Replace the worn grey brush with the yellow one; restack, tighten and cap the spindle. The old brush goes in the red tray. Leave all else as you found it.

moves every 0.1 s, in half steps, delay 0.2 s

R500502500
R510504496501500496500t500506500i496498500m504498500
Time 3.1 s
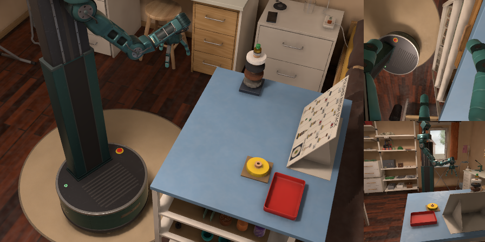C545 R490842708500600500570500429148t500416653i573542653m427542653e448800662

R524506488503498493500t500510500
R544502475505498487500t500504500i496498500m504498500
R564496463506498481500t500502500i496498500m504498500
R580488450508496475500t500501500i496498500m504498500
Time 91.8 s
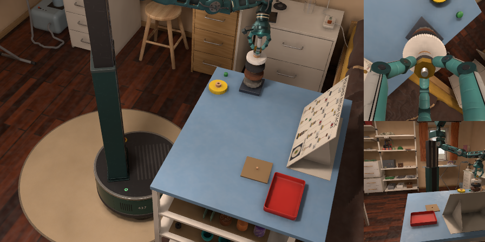C545 R597825702500600500511500599035t500474653i522513652m478513652e536763701

R500502500500420500500m519489490
R500502500500406500500t500516493i481489490
R498502500500394498500
R498502500500390498500
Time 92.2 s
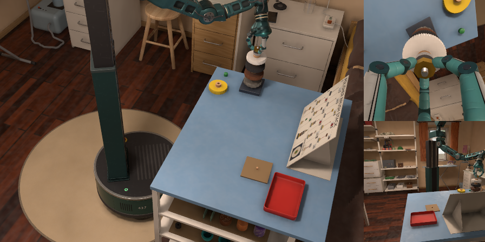C545 R597825702499600500456499590030t500477651i521512651m480511651e527779699

R498502500500390500500
R500502500500390500500
R500502498500404498500
R500500498500444498500
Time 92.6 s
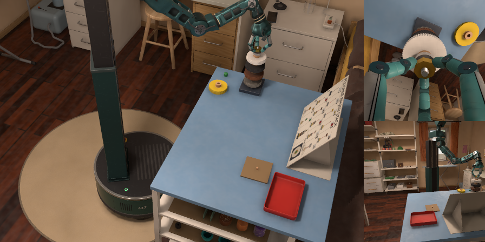C545 R597825702499600500404499528030t500477651i521512651m480511651e520790692

hold
hold
Rt500514494i483489491m516491492
R500502500502510500500t500506498i492495497m507496497
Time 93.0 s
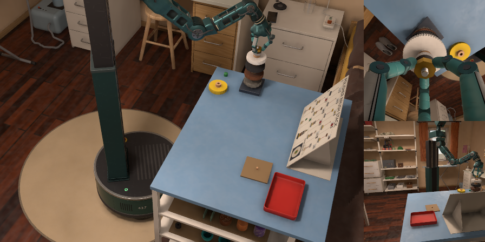C545 R597825702500600500400500504030t500477651i521512651m480511651e518792690

R500502500500548500500t500499500i500500501m500500501
R500502500500588502500i501501500m499500500
R500502500500608502500t500499500i501501500m499501500
R500504500500610500500t500499499i502501499m499501499
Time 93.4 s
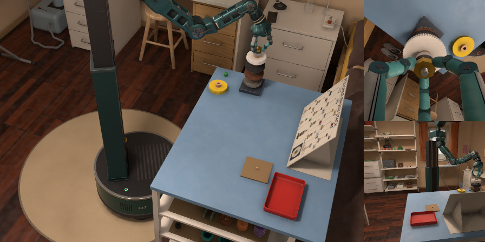C545 R597825702500600500404500528033t500475652i522512652m479512652e519791692

R500502502498610500500t500497499i503502499m497502499
R502502502498608500500
R502500500498596500500t500498500i502501500
R502502500500584500500t500498501i502501501m497501501
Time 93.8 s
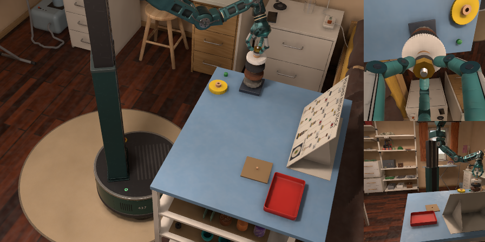C545 R597825702500600500465500594039t500472651i525514651m476514651e528778699

R502502500500570500500t500498501i502501501m497502501
R500502498500540500500t500497501i502501501
Rm498501501
R500502500500502502500
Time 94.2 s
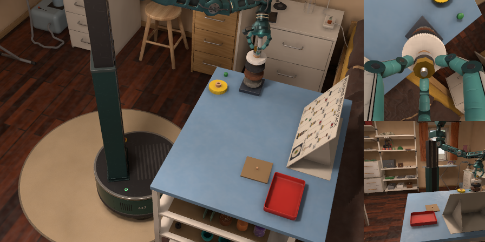C545 R597825702500600500512500599044t500470652i526515652m474515651e535765701

Ri501501501
hold
hold
Rt500502500i497498500m502499500
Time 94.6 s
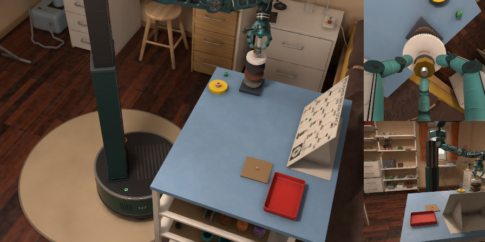C545 R597825702500600500514500599048t500468652i528516653m472516652e536761701

R500504500500498500500t500508500i492495499m507496500
Rt500511500i489494499m510494500
R502502502500492500500t500506500i496498500m504497500
R502502502500466500500t500503499i494496498m506497498
R502502500500438500500t500509495i486492492m514492492
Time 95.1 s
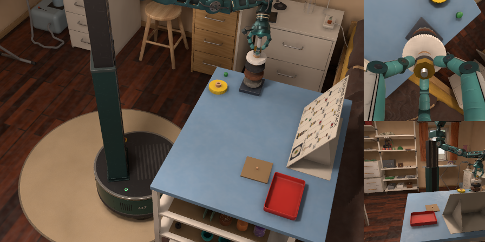C545 R597825702500600500513500599033t500476652i522512653m478513653e536763701

R500502500500420498500t500517491i477487487m520488488
R502502500500404498500
R502500500500394500500m518489490
R502500500500392500500t500516493
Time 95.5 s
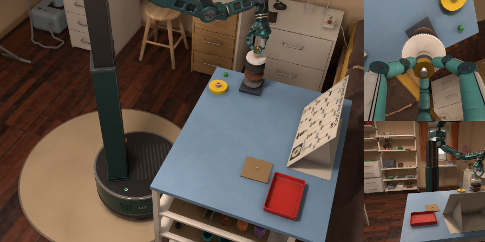C545 R597825702500600500465500594030t500476651i520512651m480511651e527780699

R502500500500390498500i480487489
R502500500502390498500
R502500500502404498500
R504500500500444498500
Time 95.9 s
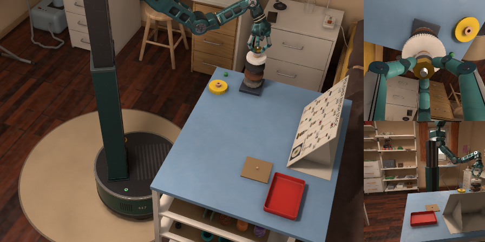C545 R596825702499600500407500538030t500476651i520512651m481511651e519791692

R504500500i480487489
Ri480487488
Ri480487488
R502504500500500500500i480486488
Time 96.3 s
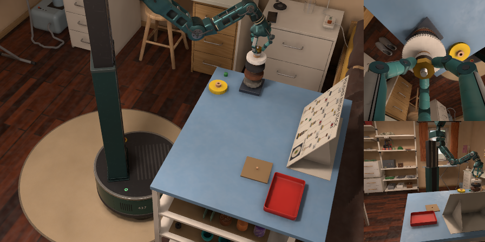C545 R596825702500600499400500503030t500476651i520512651m480511651e518792690

Ri480486488m517489491
Ri480486489m517489491
Ri480486489m517489491
R502502500t500512495i485489492m513492494
